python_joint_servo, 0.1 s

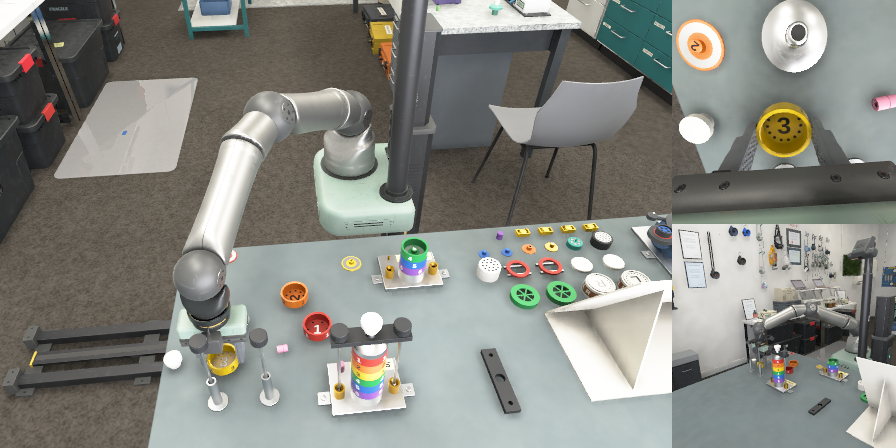R joints -53 61 26 52 -24 72 -16, 350 622 24, 1 0 -100, -100 0 -1, 55. Torso joints 437. Camera 188 1133 789, -7 -74 -66, -100 10 0
arm.servo_j([-0.921, 1.057, 0.457, 0.899, -0.422, 1.262, -0.273])
arm.gripper.move(0.055)
torso.move(0.437)

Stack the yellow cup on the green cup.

arm.servo_j([-0.923, 1.034, 0.461, 0.884, -0.415, 1.297, -0.277])
arm.gripper.move(0.045)
